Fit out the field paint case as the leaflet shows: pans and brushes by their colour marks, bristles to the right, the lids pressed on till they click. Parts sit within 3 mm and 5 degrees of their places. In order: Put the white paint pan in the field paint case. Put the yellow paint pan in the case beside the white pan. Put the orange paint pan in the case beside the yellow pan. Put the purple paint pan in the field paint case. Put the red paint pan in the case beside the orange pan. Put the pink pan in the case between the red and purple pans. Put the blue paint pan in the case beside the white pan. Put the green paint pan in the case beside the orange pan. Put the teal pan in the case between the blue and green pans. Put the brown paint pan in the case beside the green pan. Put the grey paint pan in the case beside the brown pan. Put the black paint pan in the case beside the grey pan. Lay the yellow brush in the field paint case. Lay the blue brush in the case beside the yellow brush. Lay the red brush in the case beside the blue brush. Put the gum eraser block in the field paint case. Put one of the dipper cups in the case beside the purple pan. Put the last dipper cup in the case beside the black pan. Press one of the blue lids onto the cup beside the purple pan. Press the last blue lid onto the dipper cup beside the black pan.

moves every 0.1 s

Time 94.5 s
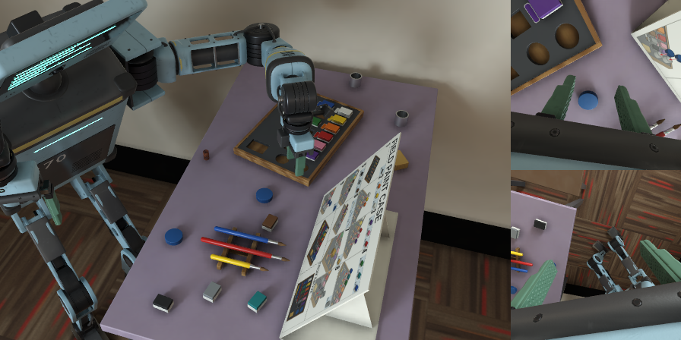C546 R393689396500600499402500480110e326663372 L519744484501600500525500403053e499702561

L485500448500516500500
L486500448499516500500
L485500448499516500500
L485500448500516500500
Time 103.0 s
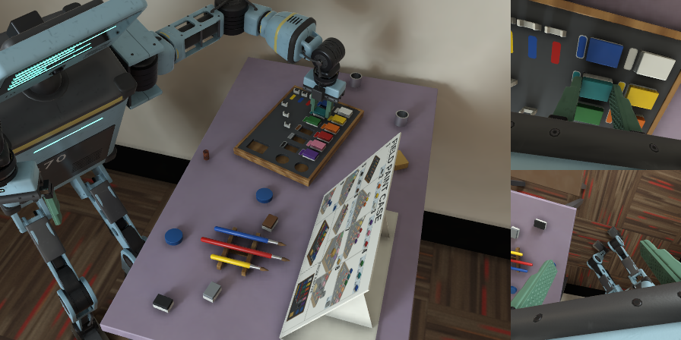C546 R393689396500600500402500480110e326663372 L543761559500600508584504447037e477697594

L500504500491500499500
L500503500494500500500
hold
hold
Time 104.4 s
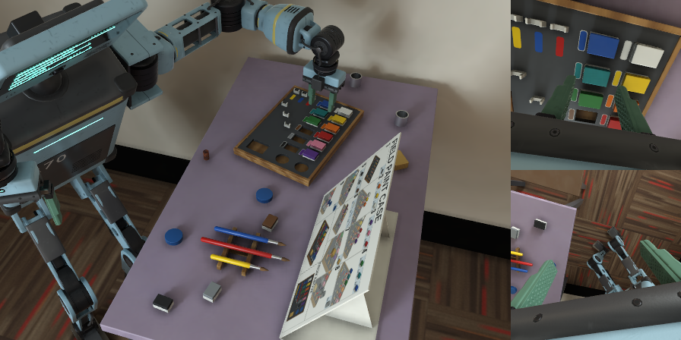C546 R393689396500600500402500480110e326663372 L542752557501600500582500442053e475696596

L487476465500518500500e508505494
L484487457500519500500
L482494454500519500500
L481499454500519501500
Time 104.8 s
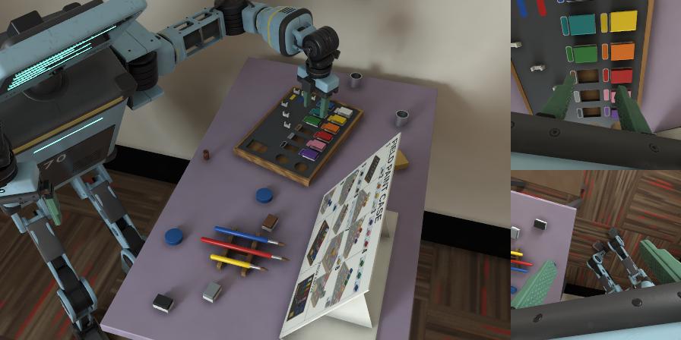C546 R393689396500600500402500480110e326663372 L536744539502600500562499422053e479697592

L482500453500519501500
L482500454500518501500
L482500454500518500500
L482500454499519500500
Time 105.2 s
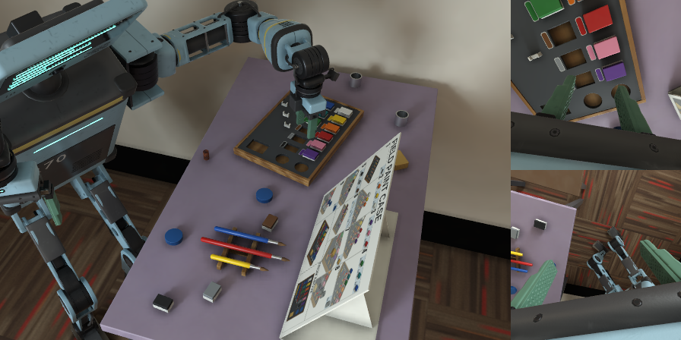C546 R393689396500600500402500480110e326663372 L527744519501600501538500407053e486699584

L482500454499519501500
L482500454500519501500
L482500453500519500500
L482500453500519500500e518502464
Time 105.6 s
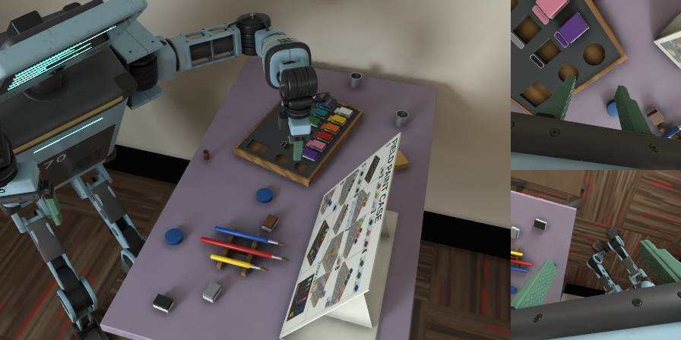C546 R393689396500600500402500480110e326663372 L519744498501600500509500400053e494702571

L482500454500518500500
L483499454499518500500
L482501454500519500500
L482502454500519500500
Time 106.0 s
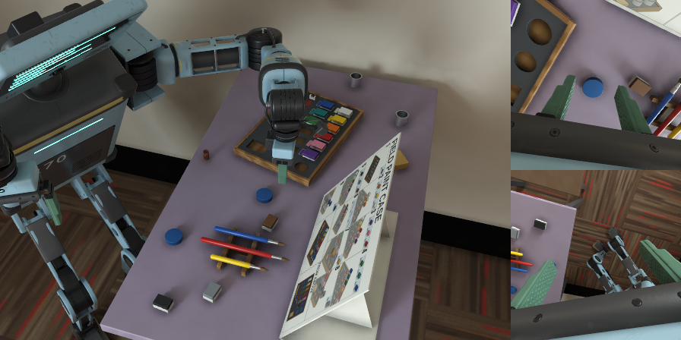C546 R393689396500600499402500480110e326663372 L511744478501600500480500402053e501703554

L482505454500518501500
L483508457500517501500
L488515468500514500500
L493520481499510500500
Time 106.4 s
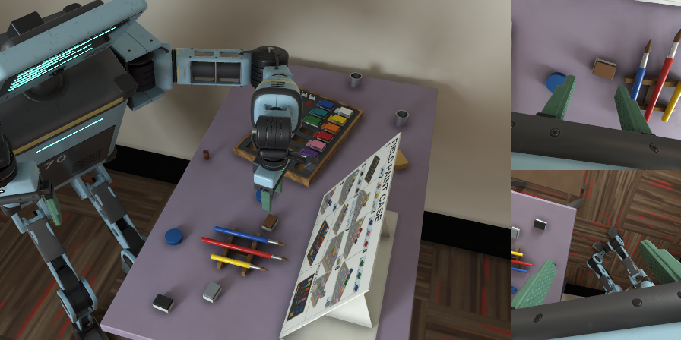C546 R393689396500600500402500480110e326663372 L504748460500600501456500410053e503705536

L497514492499505500500
hold
hold
hold
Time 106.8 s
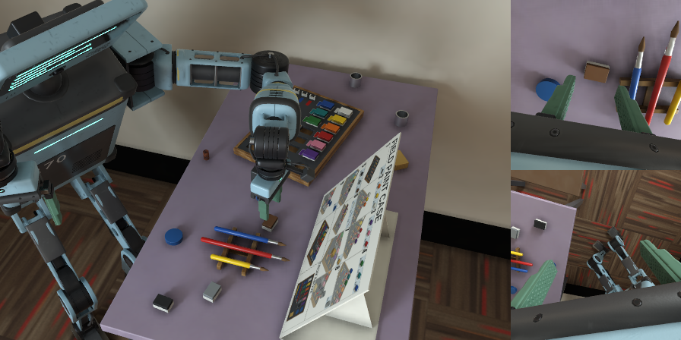C546 R393689396500600500402500480110e326663372 L503752458500600500452500412053e503707535

L500514500
L500528499e499507501
L500530499500501500500
L500524500
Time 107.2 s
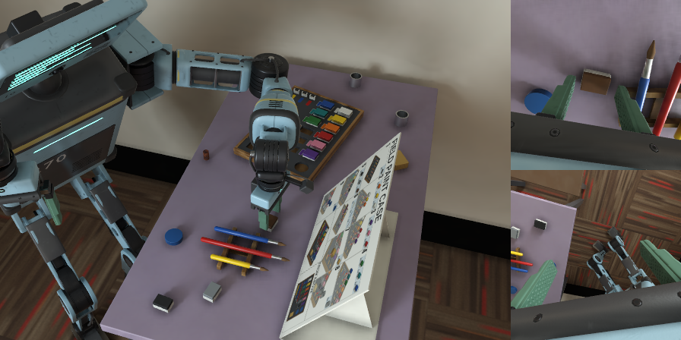C546 R393689396500600500402500480110e326663372 L503762457500600500451500413053e503709535

L500514500
hold
L500500500
L500500500500500500460
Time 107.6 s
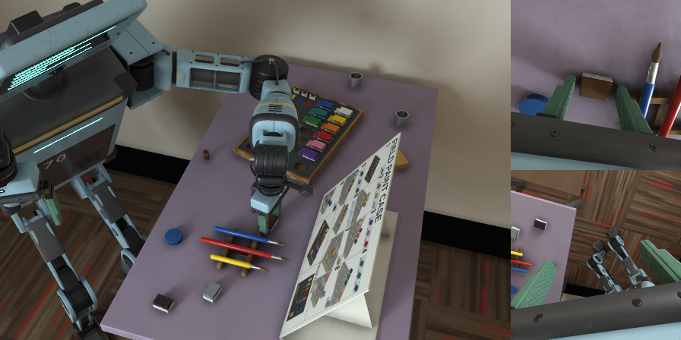C546 R393689396500600500402500480110e326663372 L503764457500600500452500413053e503711535

L500500500500500500460
L500500500500500500460
L500500500500500500490
L500500500500500500490
L500500500500500500490
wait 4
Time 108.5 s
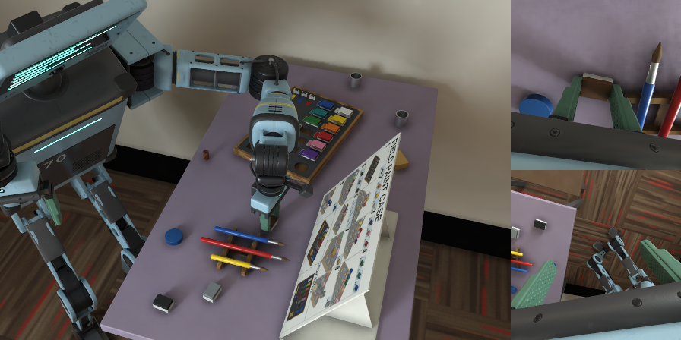C546 R393689396500600500402500480110e326663372 L503764457500600500452500413037e503711535

L500486500
L500471501500498500500
L502463506500492499500
L505464514500485500500
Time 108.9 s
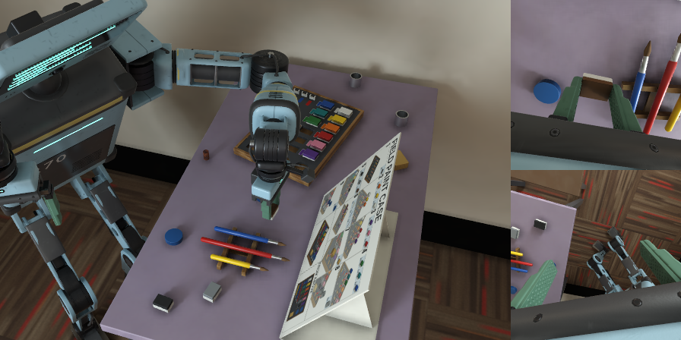C546 R393689396500600500402500480110e326663372 L504752459501600500459500409037e503707536

L508472524500482500500
L510481533500481500500
L512489539500481500500
L513494540500481500500
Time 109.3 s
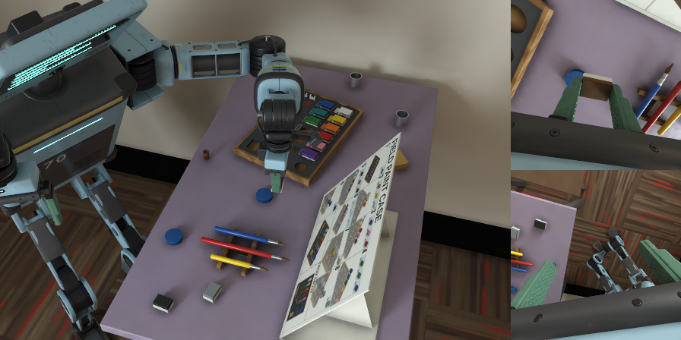C546 R393689396500600500402500480110e326663372 L509745474501600499487499401037e502704549

L513498540501482500500
L513499540501482500500
L513500541500481500500
L513500541500481500500
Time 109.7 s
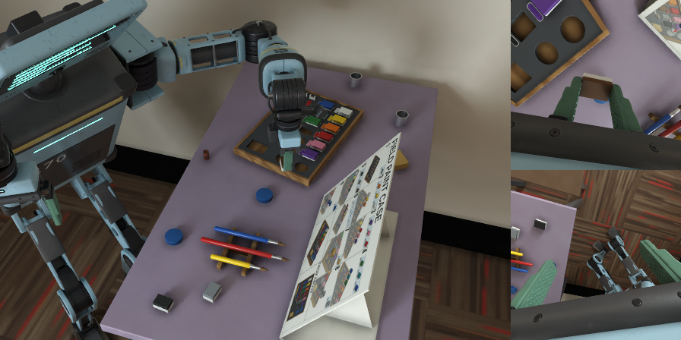C546 R393689396500600500402500480110e326663372 L515744492501600500516500401037e497702565

L514500540500482500500
L514500540500482500500
L513500540500481500500
L513499541500481500500
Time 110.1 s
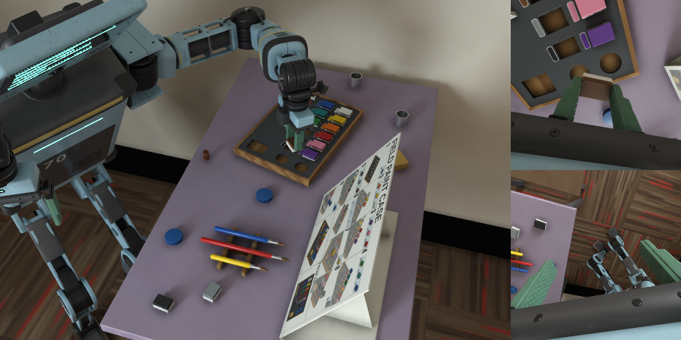C546 R393689396500600500402500480110e326663372 L520744508501600500540499408037e490700579

L513500540500482500500
L513501540501481500500
L513502540501481500500
L513504540500482500500e484497519
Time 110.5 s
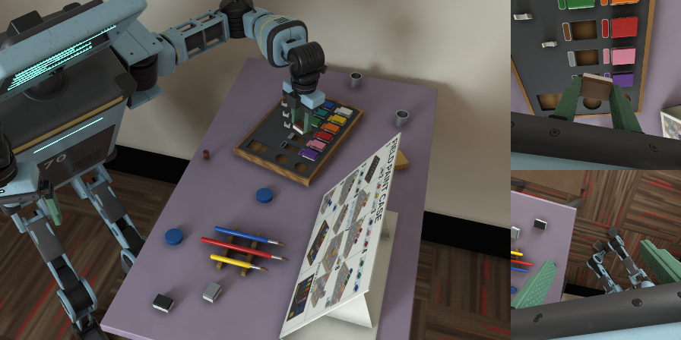C546 R393689396500600500402500480110e326663372 L526745528500600500567500426037e482697589

L513509538500482500500e483499518
L512515535500482500500e486500514
L508522524500485500500e490498509
L504524511500490499500e496500504
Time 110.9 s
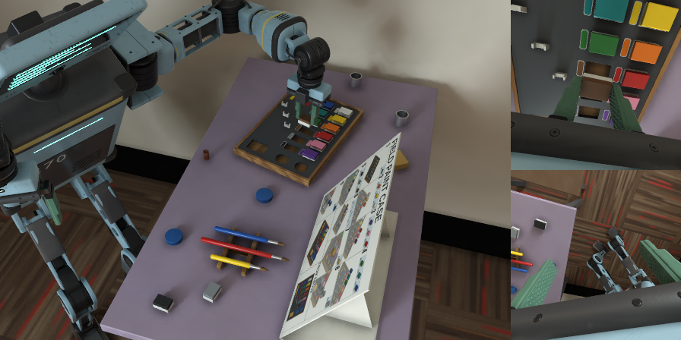C546 R393689396500600500402500480110e326663372 L531753540500600500583500444037e476697595

L501516504501495499500e499501501
L500505500500498500500e500500500
L500500500
hold
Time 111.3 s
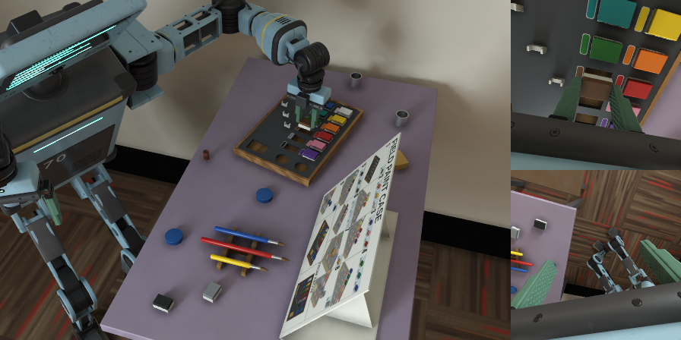C546 R393689396500600500402500480110e326663372 L531755541500600500585500447037e475697595

L500500500501500500500
L500502500505500500500
L501503500509500500500
L501503500511500501500
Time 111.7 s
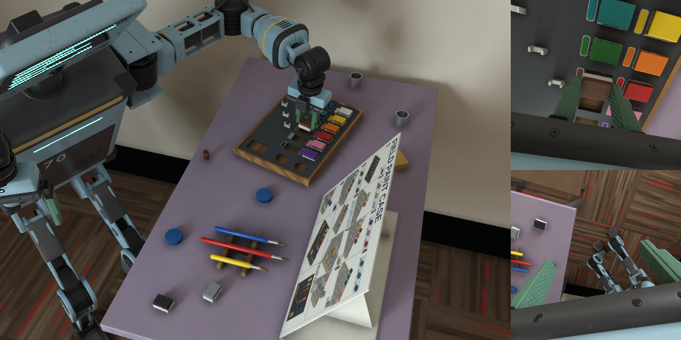C546 R393689396500600500402500480110e326663372 L531756541500600509585505447037e478697593

L501503501511500501500
L501505501507500500500
L500505500
L500505500
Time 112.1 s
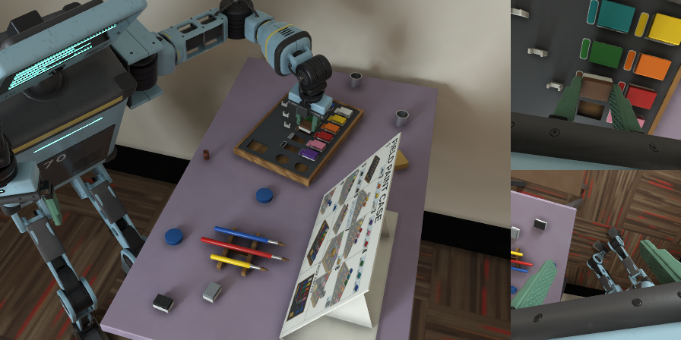C546 R393689396500600500402500480110e326663372 L531758541500598518585510448037e481698590

L500504499
L500503499
L500502497
L501501496499500500500
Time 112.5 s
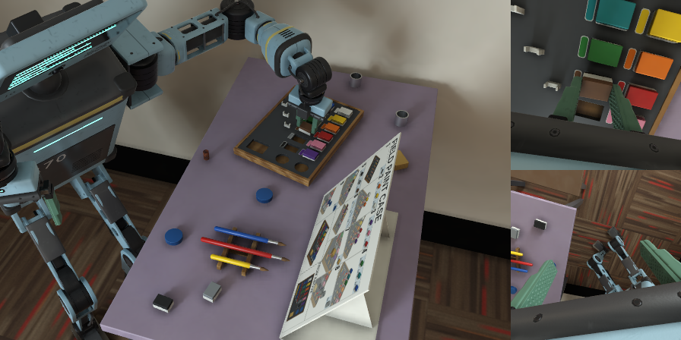C546 R393689396500600500402500480110e326663372 L532759540500598517585510447037e481699590

L501501498496500500500
L500502499492500500500
L500504500491500499500
L500507501491500499500
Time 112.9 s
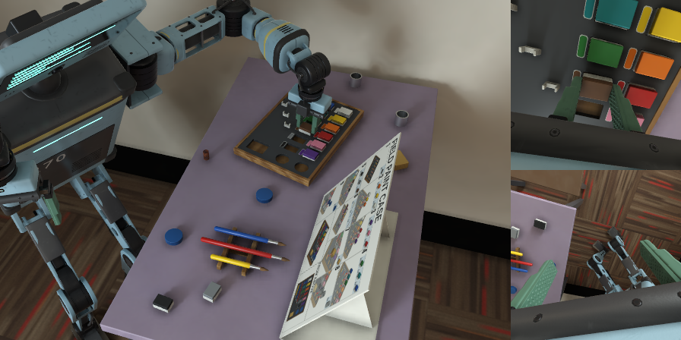C546 R393689396500600500402500480110e326663372 L532760541500600509585504447037e479698592

L500506500491500500500
L500503500494500500500
hold
hold
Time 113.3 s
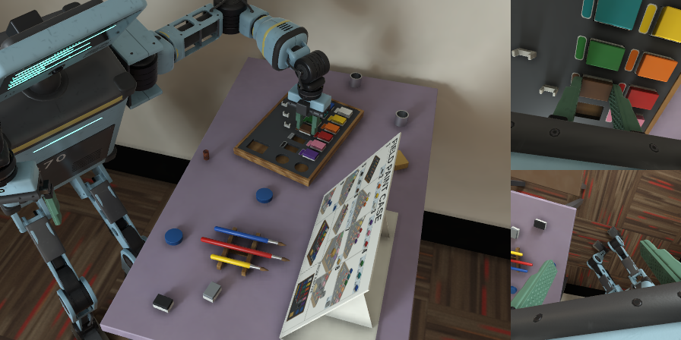C546 R393689396500600500402500480110e326663372 L532761541500600500584500446037e476697595

L500500500500500500510
L500500500500500500506
hold
hold
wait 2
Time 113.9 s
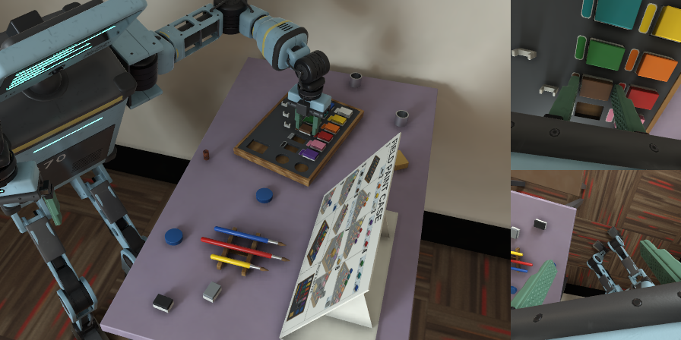C546 R393689396500600500402500480110e326663372 L532761541500600500584500446043e476697595

L500488500
L499474498500501500510
L495466488500506500500
L489466476500511500500
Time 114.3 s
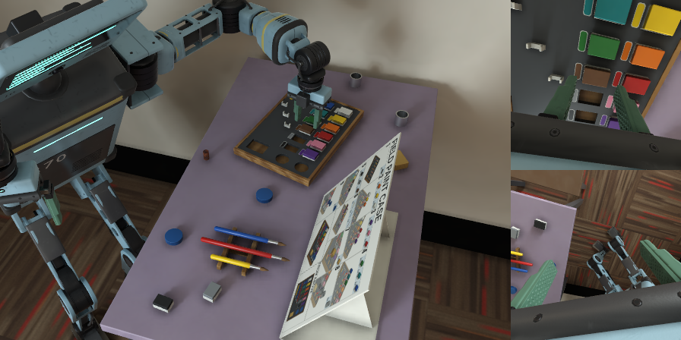C546 R393689396500600500402500480110e326663372 L531752539500600500582500443053e476697595

L484475465500513500500
L481486457500514501500
L479494454500515501500
L478499454500515500500
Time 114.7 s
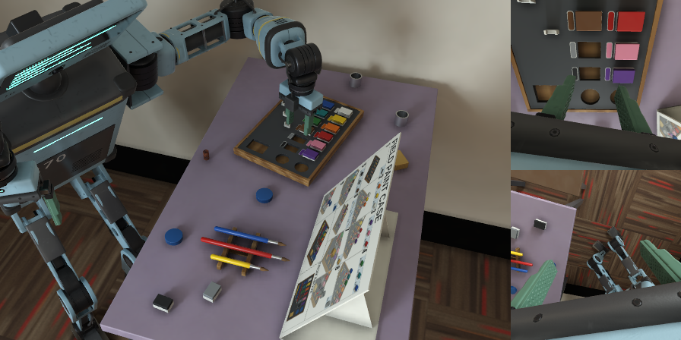C546 R393689396500600500402500480110e326663372 L523744521500600500568500427053e483698588

L478500453500515500500
L479500453500514500500
L479500453500514500500
L478500453499515500500e520504464
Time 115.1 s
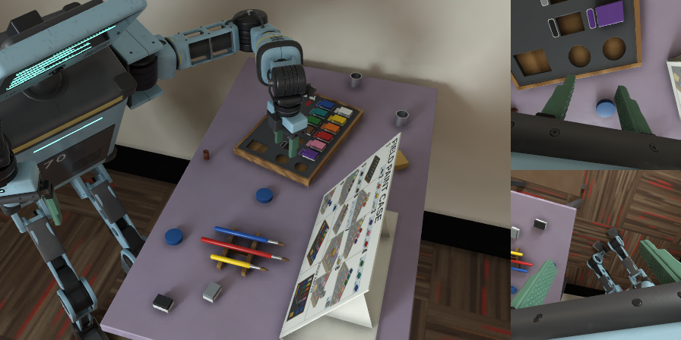C546 R393689396500600500402500480110e326663372 L514744503501600500553500415053e493701574

L478500453499515501500e519503460
L479499453500514500500e517503459
L479500453500514500500
L478500453500514500500
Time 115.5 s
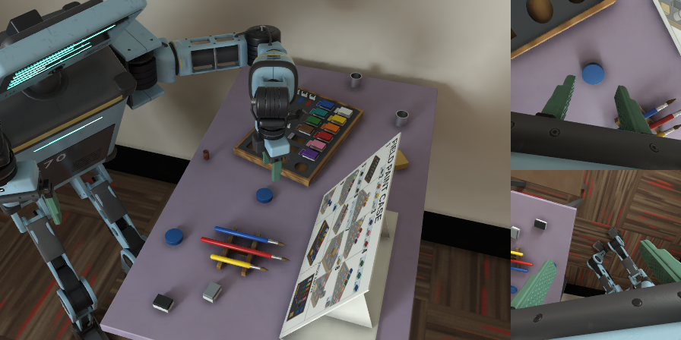C546 R393688396500600499402500480110e326662372 L505744482500600500533500406053e500703556

L478501454500515500500
L479500453499515500500
L479500453499514500500e504500453
L479500453500514500500e501498452
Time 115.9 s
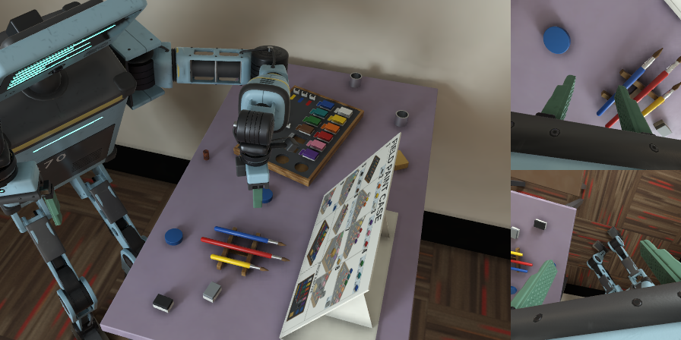C546 R393689396500600500402500480110e326663372 L495744461500600500511500401053e503704535

L478499453500515500500
L478499453500515500500
L479500453500514500500
L479500453499514500500
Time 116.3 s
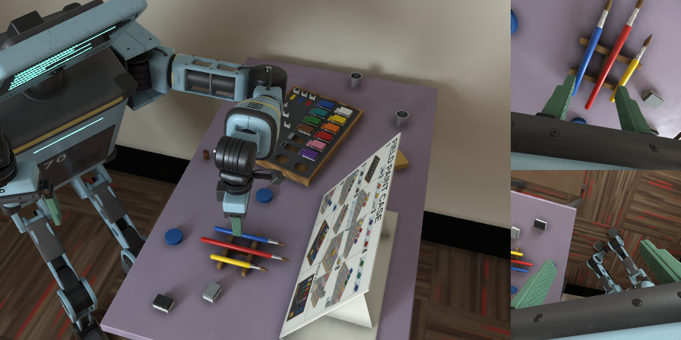C546 R393689396500600499402500480110e326663372 L485744441500600500489500401053e501704512

L478500453499514500500
L478501453499515500500
L479505454499515500500
L481509458500513500500
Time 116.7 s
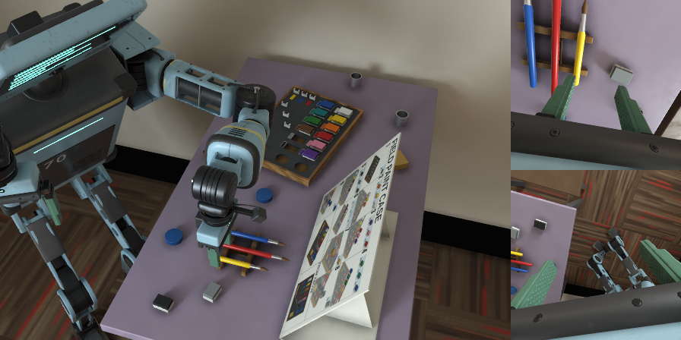C546 R393689396500600499402500480110e326663372 L474745417500600500464500407053e493703492

L486515470500510500500
L493519483499507500500
L498514493
hold
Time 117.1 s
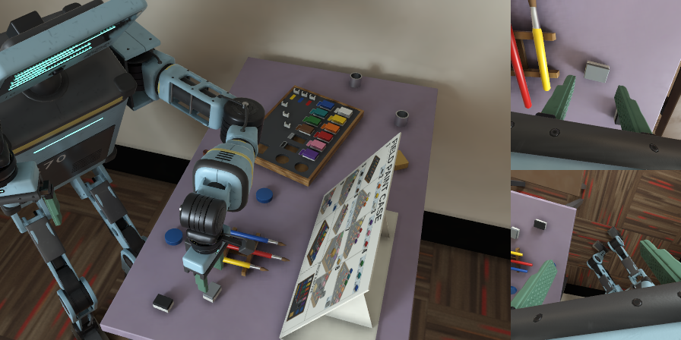C546 R393689396500600500402500480110e326663372 L470751408499600500454500411053e487706484

hold
hold
L500515500500501500500
L500529500500502499500
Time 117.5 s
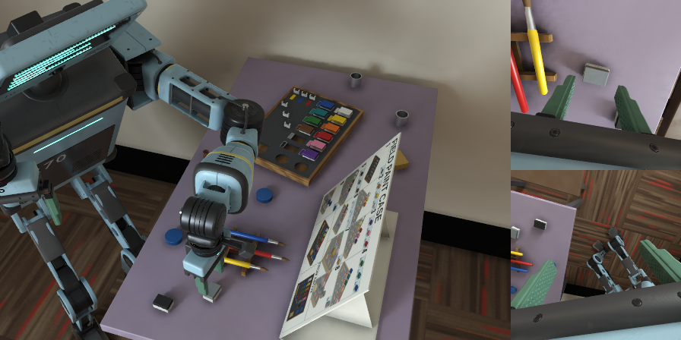C546 R393689396500600500402500480110e326663372 L470756408500600500453500411053e487707484

L500532500
L500525500500501500500
L500514500
L500505500
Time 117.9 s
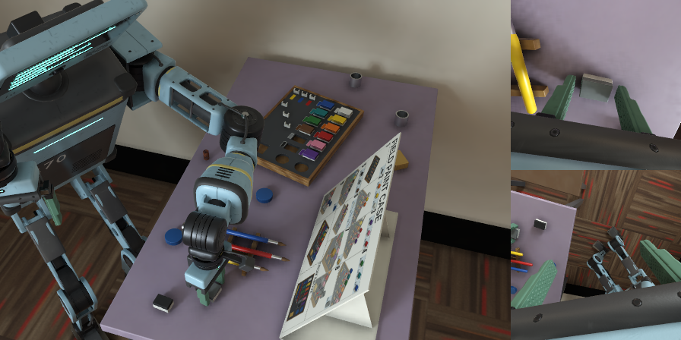C546 R393689396500600500402500480110e326663372 L470765408500600500452500412053e487712484

L500500500
L500500500500500500460
L500499500500500500460
L500500500500500500460
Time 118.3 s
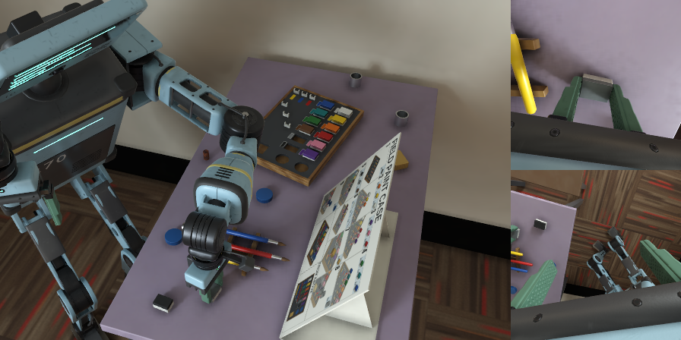C546 R393689396500600500402500480110e326663372 L470765408500600500452500412038e487712484

L500500500500500500490
L500500500500500500490
L500500500500500500490
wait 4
L500486500
L501471501500499500500
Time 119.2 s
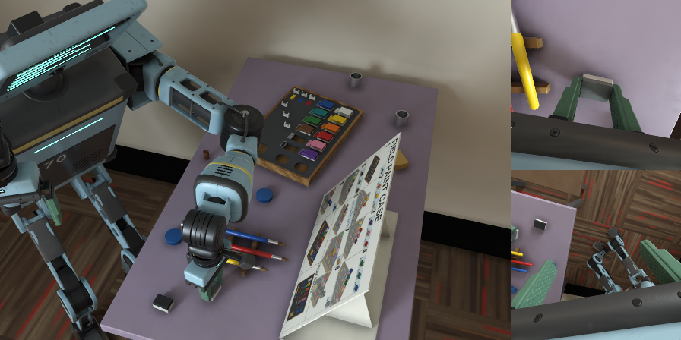C546 R393689396500600500402500480110e326663372 L470761408500600500452500412037e487711484

L504461508500493500500
L507459519500488500500
L514468532500485500500
L519482543500484500500
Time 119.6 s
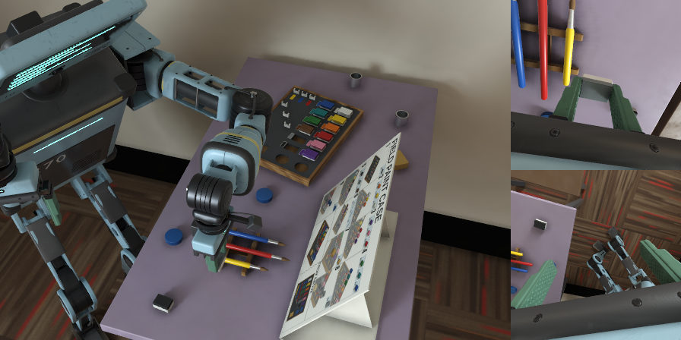C546 R393689396500600500402500480110e326663372 L475746419501600499470499405037e492704491

L521492548501484500500
L522497550501484500500
L522499549500484501500e517498551
L522500550500484501500e513499551
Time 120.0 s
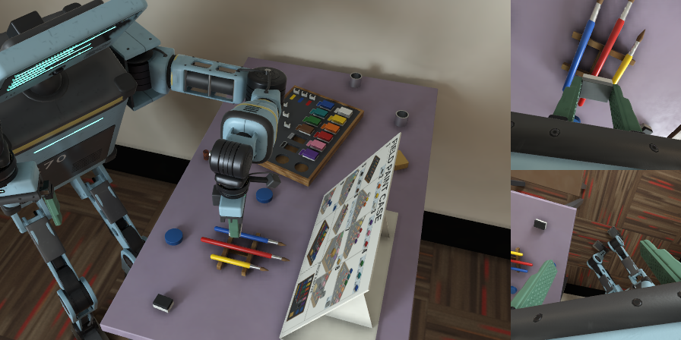C546 R393689396500600500402500480110e326663372 L485744440500600499494499400037e501704512

L521501550501484500500e509501550
L521501549501484500500e506500552
L522500549501485500500
L522499549500485500500
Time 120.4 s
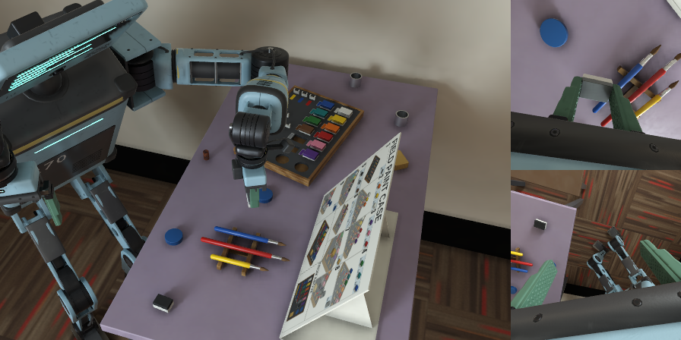C546 R393689396500600500402500480110e326663372 L493744459501600500515500401037e504704535

L521500549500484500500
L522500549501484500500
L521500549501484501500
L522500549500484500500
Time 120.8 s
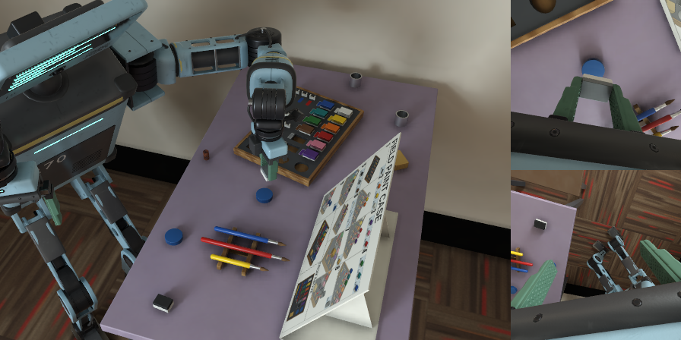C546 R393689396500600500402500480110e326663372 L504744484500600500541500409037e500703558

L522500549500485500500
L521500549500485500500
L521500549500484500500
L522500549501484500500
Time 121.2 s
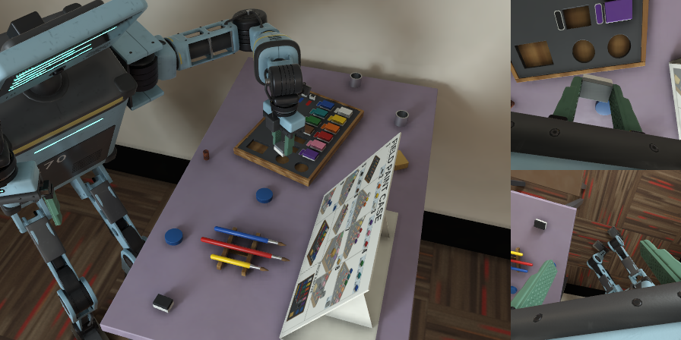C546 R393689396500600500402500480110e326663372 L512744503500600500559499419037e491701577

L522501548501484500500
L522503548500484500500
L521510547500484500500
L518517542500485500500
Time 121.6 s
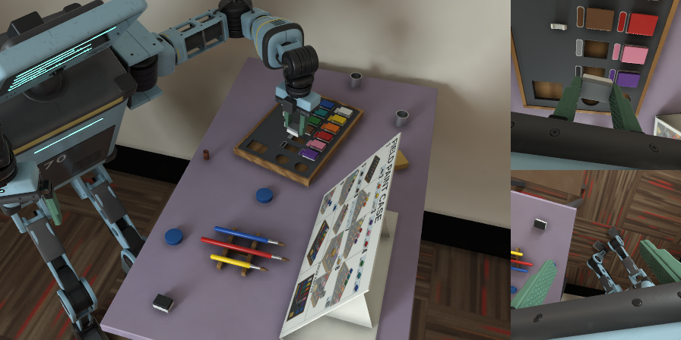C546 R393689396500600500402500480110e326663372 L523747526500600500579500439037e481698590

L512524528500489500500
L506525512500493499500
L502516504501496499500
hold
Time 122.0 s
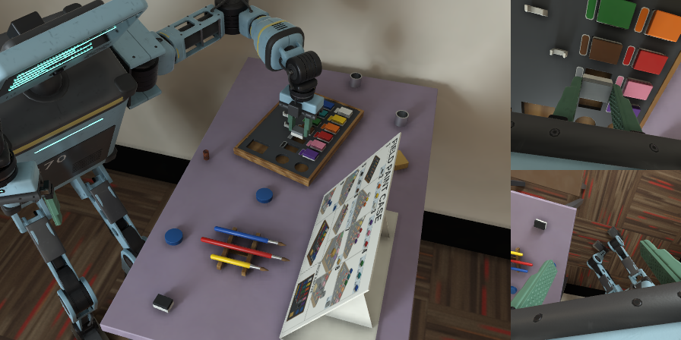C546 R393689396500600500402500480110e326663372 L525756532500600500585500447037e478696593

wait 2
L500500499
hold
L501500499
hold
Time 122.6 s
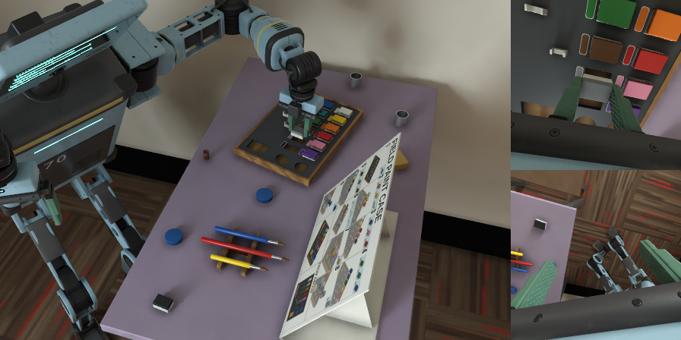C546 R393689396500600500402500480110e326663372 L525756532500600500584500446037e478696593

hold
hold
L500501500502500500500
L500502500507500500500
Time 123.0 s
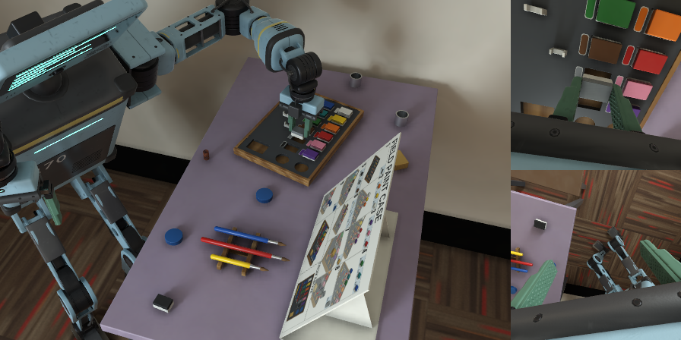C546 R393689396500600500402500480110e326663372 L525756532500600503584501446037e478697593

L501503501511500500500
L501504501512500500500
L500504501509500500500
L500504500
